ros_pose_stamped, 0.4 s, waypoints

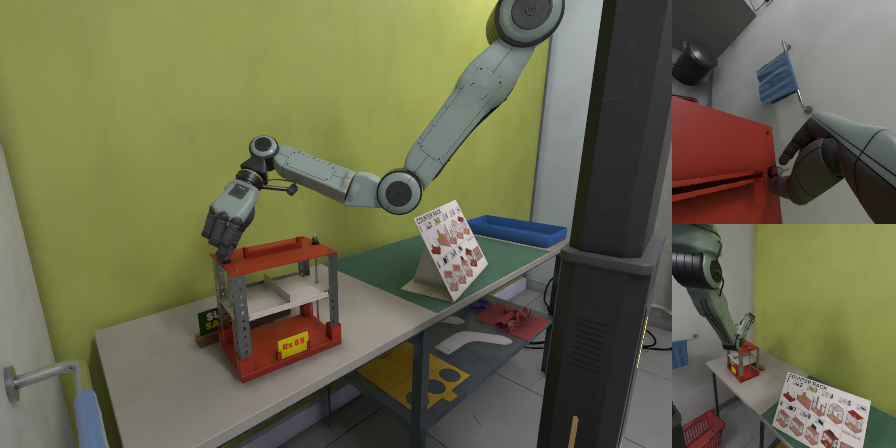R 515 452 284, 25 28 -93, -64 77 6, 10, tips 19 36 149, 21 77 150, 8 52 90, -14 49 80. Base. Camera -204 792 528, 70 -67 -24, -70 -72 -2
pose: {position: {x: 0.5151, y: 0.4524, z: 0.2838}, orientation: {x: -0.328, y: 0.925, z: 0.090, w: 0.168}}
gripper: {position: 0.0097}
thumb: {thumb_x: 0.0192, thumb_y: 0.0358, thumb_z: 0.1490}
index: {index_x: 0.0210, index_y: 0.0768, index_z: 0.1502}
middle: {middle_x: 0.0080, middle_y: 0.0525, middle_z: 0.0897}
ring: {ring_x: -0.0135, ring_y: 0.0485, ring_z: 0.0799}
base: {forward: 0.0000, left: 0.0000, turn_left: 0.000}

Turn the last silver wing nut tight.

pose: {position: {x: 0.5149, y: 0.4509, z: 0.2850}, orientation: {x: -0.218, y: 0.959, z: 0.066, w: 0.168}}
gripper: {position: 0.0011}
thumb: {thumb_x: 0.0202, thumb_y: 0.0432, thumb_z: 0.1470}
index: {index_x: 0.0218, index_y: 0.0707, index_z: 0.1482}
middle: {middle_x: 0.0080, middle_y: 0.0525, middle_z: 0.0887}
ring: {ring_x: -0.0135, ring_y: 0.0485, ring_z: 0.0789}
